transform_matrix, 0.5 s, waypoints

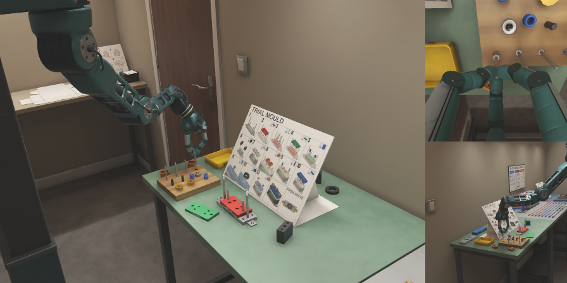R 540 280 105, 0 0 -100, -84 54 0, 1, tips 0 -8 152, 8 5 152, -7 4 152. Base. Camera -147 -954 746, 49 78 -39, 83 -55 -7
matrix: -0.536 -0.844 -0.004 0.540 -0.844 0.536 -0.003 0.280 0.005 0.002 -1.000 0.105; gripper: 0.001; thumb: 0.000 -0.008 0.152; index: 0.008 0.005 0.152; middle: -0.007 0.004 0.152
base: 0.000 0.000 0.000

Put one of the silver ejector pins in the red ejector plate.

matrix: -0.600 -0.792 0.112 0.562 -0.796 0.605 0.021 0.102 -0.084 -0.076 -0.994 0.129; gripper: 0.000; thumb: 0.000 0.001 0.147; index: -0.004 -0.002 0.144; middle: 0.006 -0.003 0.144
